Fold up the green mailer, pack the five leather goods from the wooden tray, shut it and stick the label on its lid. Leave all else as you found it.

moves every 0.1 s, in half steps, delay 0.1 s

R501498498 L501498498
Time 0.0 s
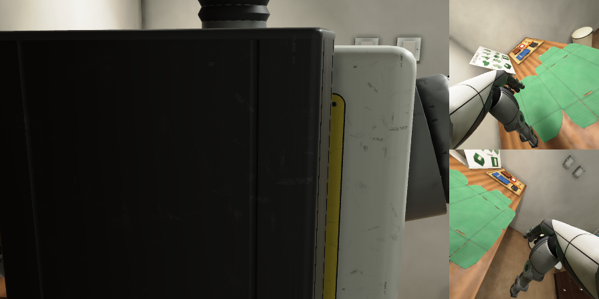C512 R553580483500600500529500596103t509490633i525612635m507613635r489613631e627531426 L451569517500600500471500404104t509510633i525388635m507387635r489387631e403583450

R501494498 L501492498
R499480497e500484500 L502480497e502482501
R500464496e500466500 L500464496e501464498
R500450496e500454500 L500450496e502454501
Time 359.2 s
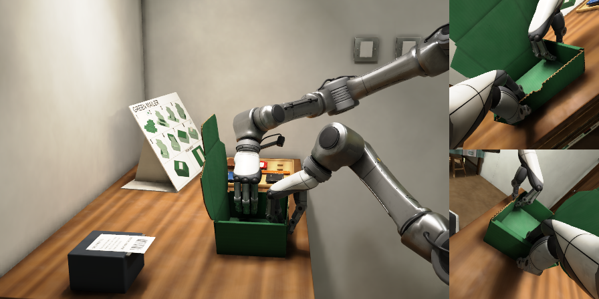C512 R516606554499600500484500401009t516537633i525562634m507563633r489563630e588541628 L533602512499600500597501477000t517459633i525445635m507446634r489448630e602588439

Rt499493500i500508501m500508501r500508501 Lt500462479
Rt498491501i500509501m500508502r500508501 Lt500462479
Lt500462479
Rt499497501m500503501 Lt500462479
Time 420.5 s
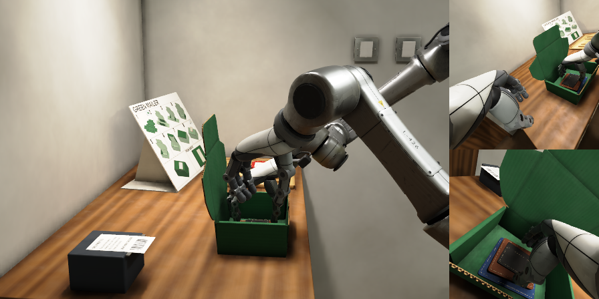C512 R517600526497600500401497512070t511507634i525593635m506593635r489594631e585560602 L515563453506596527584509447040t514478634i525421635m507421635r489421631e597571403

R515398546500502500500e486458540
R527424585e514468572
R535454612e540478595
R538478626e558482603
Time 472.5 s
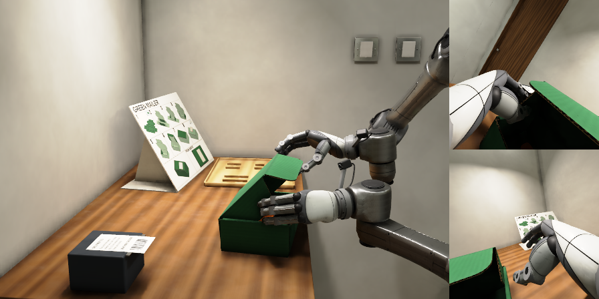C512 R542575564419555480451453573069t512509634i525596636m506593636r488593631e627568635 L520586501412527539545525586000t517458633i525440634m506445634r489444631e624595435

R489458491543486469500i500499500e434460503 Lt501489496
R488458489541488468500i500498500e426458497 Lt501489496i499506498
R489458482542486471500i500498500e420456486 Lt501489496
R491458472543486474500e415460474 Lt500489497i499506498
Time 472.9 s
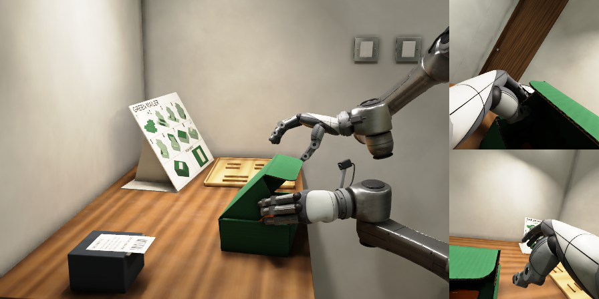C512 R539567564435576494433447551073t511507634i525597636m507595636r488596631e613559635 L520586501412527539545525586000t517457633i524440634m507445634r489445631e624595435

R494458446538484487500e424488447 Lt500489497
R499458421530482501500e446530421 Lt500489496
R506464406522482510500e470558404 Lt500489496m499504499
R507468405516482516500e490566402 Lt500489496m499504498
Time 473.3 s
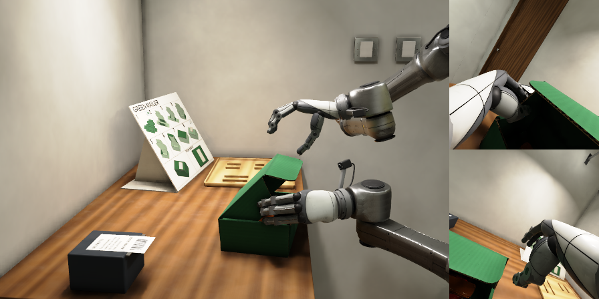C512 R538559553443582509422443527072t511507634i525595636m506595636r488596631e598557625 L520586501412527539545525586000t517457634i524440634m507444634r489445631e625595435

R507472405512484519500e502566404 Lt500489496
R507476412511484518500e510558411 Lt500489496
R504484445506490513500e512536447 Lt500489496
R502494480 Lt500489496
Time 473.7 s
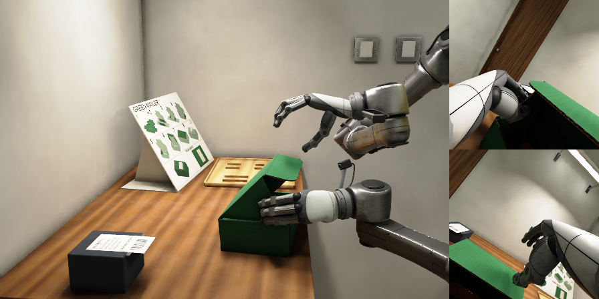C512 R539552533433574510427432511072t511507634i525595636m506595636r488596631e597571604 L520586501412527539545525586000t517457634i524440634m506445634r489445631e624595435

Lt500489496
Lt500489496
Lt500489496i499507497
Lt500489496
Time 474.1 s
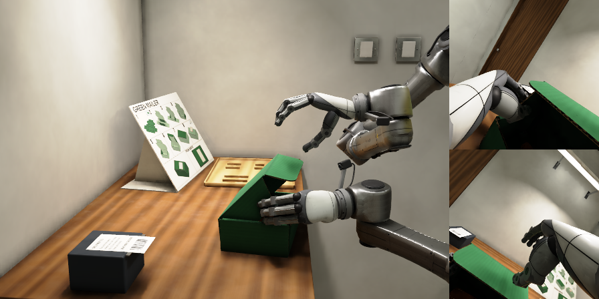C512 R539552531431572510429431510072t511507634i525595636m506595636r488596631e598572601 L520586501412527539545525586000t517457633i524440634m506445634r489445631e625595435

R502510501497504489500e510516483 Lt500489496
R500530500494510471500e528542443 Lt500489496
R498544499492514458500e540554415 Lt500489496
R498546499491516456500e531540418 Lt500490496
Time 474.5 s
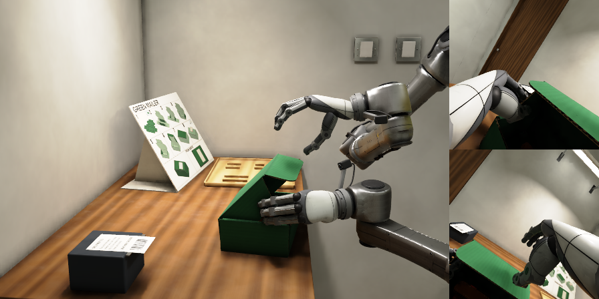C512 R539555531439579510422438514072t511507634i525595636m506595636r488596631e601577596 L520586501412527539545525586000t517457633i524440634m506445634r489445631e625595435

R500542500494512466500 Lt500489496
R500532500496506484500 Lt500489496i499506498
R502520501499504495500 Lt500489496
Lt500489496
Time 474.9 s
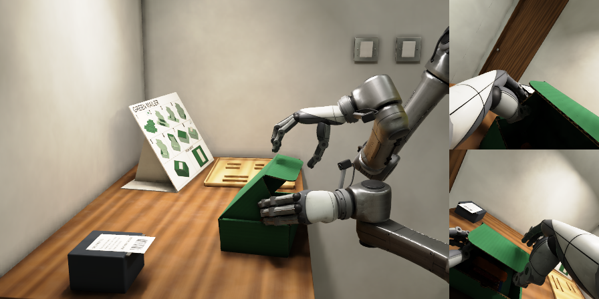C512 R539565531461592510411460523072t511507634i525595636m506595636r488596631e606582585 L520586501412527539545525586000t517458633i524440634m506445634r489445631e624594435

R503500499 Lt500489496
Lt500489496i499507497
Lt499489496
Lt499489496
Lt499489497
R502498501 Lt499489497
Lt499489496
Lt499489496
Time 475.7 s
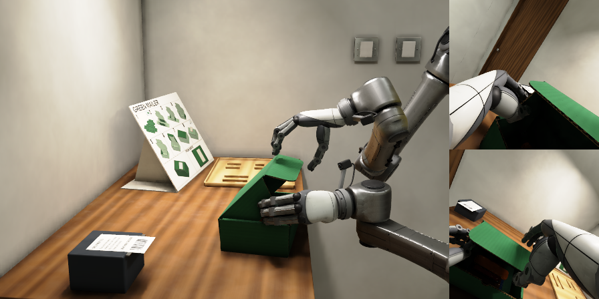C512 R540566531461592510411460524072t511507634i525595636m506595636r488596631e606583584 L520586501412527539545525586000t517457634i524440634m506445634r489445631e624594435

Lt499489496
Lt499489496
Lt499492497i500505498m500503499
Lt500497499i500502499m500501499
Lt500501500i500499500m500499500
Lr500499500
Lt500501500i500499500m500499500r500498500
Li500499500m500499500r500498500
R502498501 Lt500503500i500497500m500497500r500496500
Lt499507500i500492500m500491500r500491500
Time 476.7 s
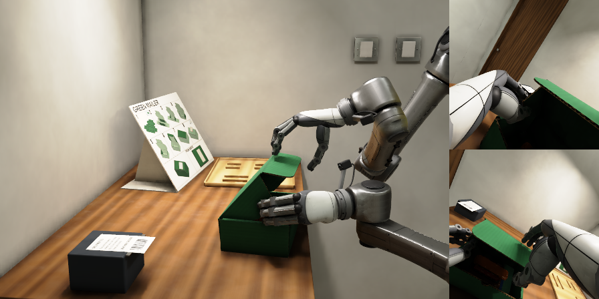C512 R539566531461592510411460524072t511507634i525595636m506596636r488596631e606583584 L520587501412527539545525586003t517459634i524438634m506443634r489443631e625594435

Lt498510500i500488501m500486501r500491500
Rm500499500 Lt498512500i500487501m500485501r500488500
Lt498512500i500488501m500487501r500489500
Lt498511500i500488500m501488500r500488500
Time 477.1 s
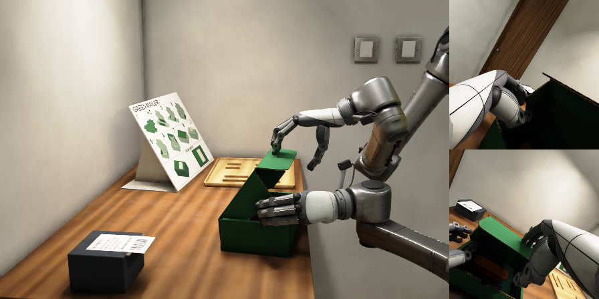C512 R539566531461592510411460524072t511507634i525595636m507596636r488596631e606583584 L520587501412527539545525586026t515470634i524426635m506429635r489433631e624594435

Lt498511500i501489500m501489500r500486501
Rm500499499 Lt498511500i501489500m500489500r500485500
Lt499509500i500492500m500492500r500488500
Li500496500
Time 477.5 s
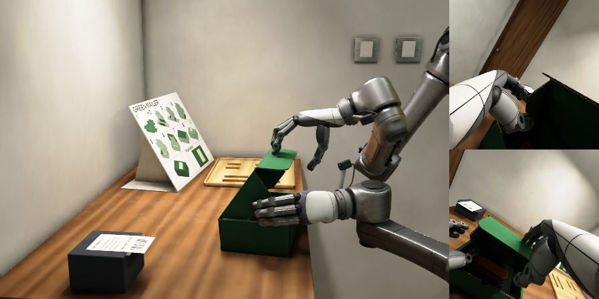C512 R539566531461592510411460524072t511507634i525595636m507595635r488596631e606583584 L520587501412527539545525586055t513484634i525411635m507414635r489415631e625594435

Li499500500
Rm500500501 Li500502500
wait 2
Rm500501500
L505498496
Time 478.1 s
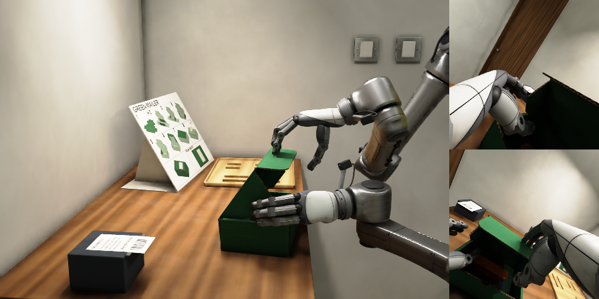C512 R539566531461592510412460524072t511507634i525595636m507595635r488596631e606583584 L520587501412527539545525586064t512489634i525409635m507410635r489408631e625594435

L511494488
L526488478
L539482469
L545480459
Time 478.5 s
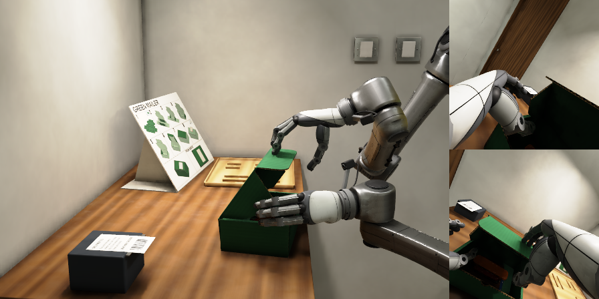C512 R539566531461592510412460524072t511507634i525595636m506595635r488596631e606583584 L523586499412527539545525586064t512489634i525409635m507410635r489408631e627594432

L542476451
Rm500499500 L528474435e528486440
L511476425497502501500e514476427
L489482447482516499500e486466416
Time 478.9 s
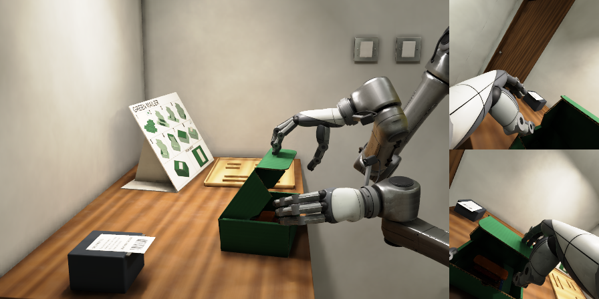C512 R540566531461592510412460524073t511507634i525595636m507596635r488596631e606583584 L531581488412527539546525586064t512489634i525409635m507410635r489408631e635593422

R503504499 L474486478468532495500e458454409
R513534498 L465490493462540494500e442442409
R521560496 L465490496460540493500e436432410
R517548498 L465490496458542492500e430422413
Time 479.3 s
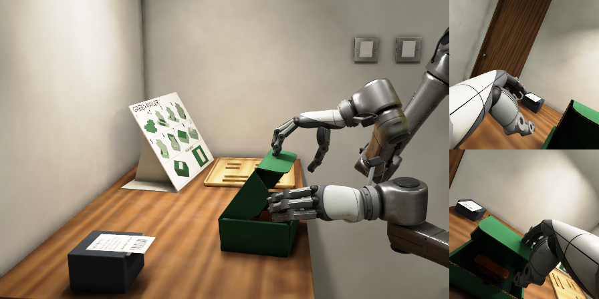C512 R540568531461591510412460524072t511507634i525595636m506595635r488596631e608584585 L526579481422539549562538569064t512489634i525409635m507409635r489408631e629583403

R508522502 L464490498458542492500e426412420
Ri500498500 L463490497460542493500e422402427
L463490500458542492500e419394437
L463490500458542492500e417388448
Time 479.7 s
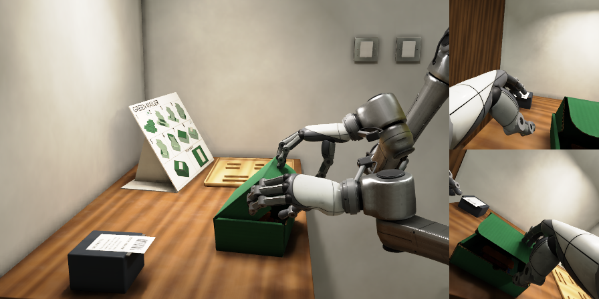C512 R542574530461591510412459524072t511507634i525596635m506595635r488596631e613586587 L519578480441558556580550533064t512489634i525409635m507409635r489408631e614565386

Ri500499500 L465490501458542492500e417382459
L465490501458542492500e417376471
L463488500458542492500e416372486
L462488501458542492500e419372497
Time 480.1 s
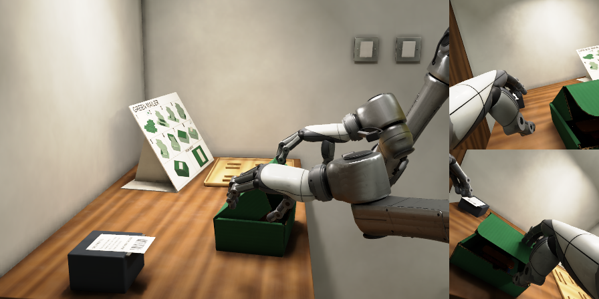C512 R542574530461591510412459524072t511507634i525595635m506595635r488596631e613586587 L512577480461578550587549491064t512489634i525409635m507409635r489408631e596541377

L464490502458542492500e417366512
L466490503458542492500
L464490502458540492500
Ri499499500 L465490512460542493500
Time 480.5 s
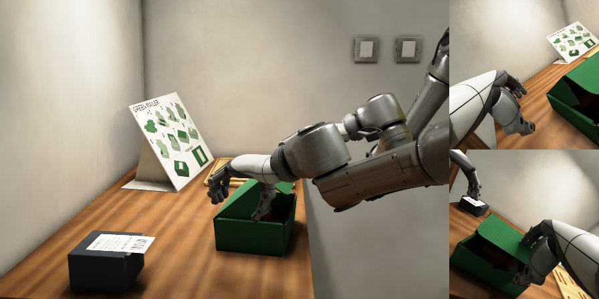C512 R542574530461591510412459524072t511507634i525595635m506595635r488596631e613586587 L505577479479592533580536451064t512489634i525409635m507409635r489408631e579514379

L468492523463544492500
L471500550469546494500
L472506576476548498500
L477510595482550499500
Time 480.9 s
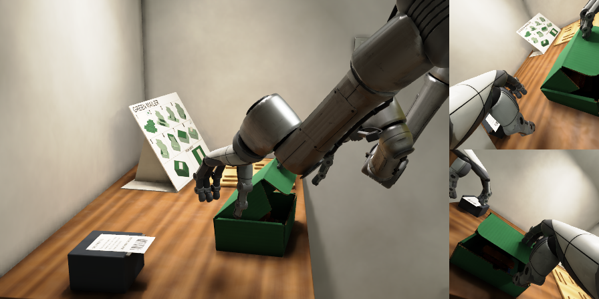C512 R542574530461591510412459524072t511507634i525595635m506595635r488596631e613586587 L498577484491599513560516421064t512489634i525409635m507409635r489408631e561487396

L482514603488548497500
Rm500501500 L485516607490546497500
L487518608492546498500e455510650
Ri500500501 L487518608491546499500e469526642
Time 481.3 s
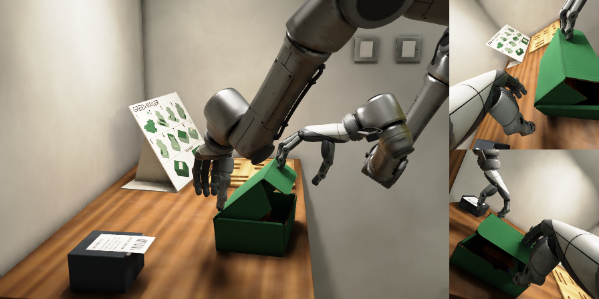C512 R542574530461591510412459524072t511507634i525595635m507595635r488596631e613586587 L493581505496600506527506404064t512489634i525409635m507409635r489408631e547477428

L490522605491546499500e477552632
L498530603494538499500e487574608
L510544596497528498500e493592584
Re502500501 L524556583498516499500e500596560
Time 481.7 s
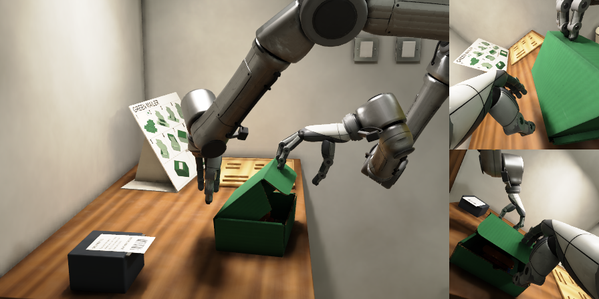C512 R542574530461591510412459524072t511507634i525595636m507595635r488596631e613586587 L491586527499600500495500400064t512489634i525409635m507409635r489408631e541487455

Ri500501499 L533562567e503588539
L524540539e503556518
Le501524505
hold
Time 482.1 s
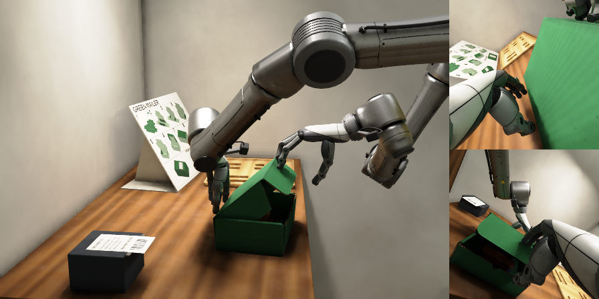C512 R542575531461591510412460524072t511507634i525595635m507595635r488596631e613586587 L496597542500600499487499401064t512489634i525409635m507409635r489408631e541503464

hold
L503500499
Rm500499500 L501494498
L494466483
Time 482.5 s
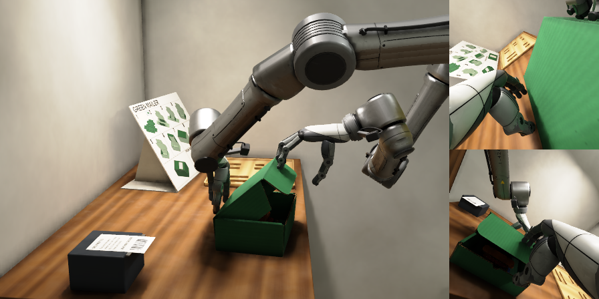C512 R542575531461591510412460524072t511507634i525595635m507596635r488596631e613586587 L496597542499600500487499401064t512489634i525409635m507409635r489408631e541503464

L489436463500498500500
Rm500499501 L499426449
L519432444501498498500
Rm500500501 L534442441
